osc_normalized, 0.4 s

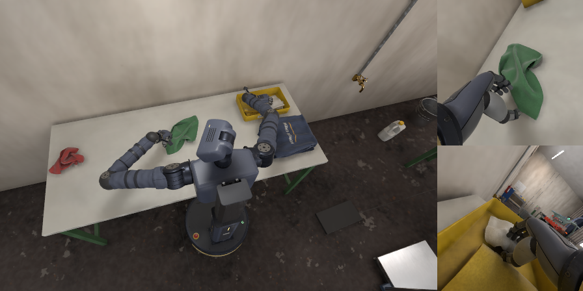R 632 -548 831, 0 -47 -88, 0 -88 47, 36, tips 15 22 124, 21 72 126, 4 72 125, -13 73 122, -27 75 110. L 441 238 874, -2 1 -100, -82 58 2, 49, tips 15 -15 124, 21 -79 125, 4 -79 125, -13 -79 122, -28 -81 109. Base. Camera -368 184 2170, 47 -18 -87, -28 -96 5

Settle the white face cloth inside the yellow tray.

[0.003, -0.021, 0.001, 0.000, 0.000, 0.000, 0.27, 0.000, 0.011, 0.000, 0.000, -0.010, 0.000, 0.000, -0.007, 0.000, -0.003, -0.011, 0.000, 0.003, -0.006, 0.000, 0.000, 0.000, 0.000, 0.000, 0.000, 0.000, -0.02, 0.000, 0.000, 0.000, 0.000, 0.000, 0.000, 0.000, 0.000, 0.000, 0.000, 0.000, 0.000, 0.000, 0.000, 0.000, 0.000, 0.000, 0.000]
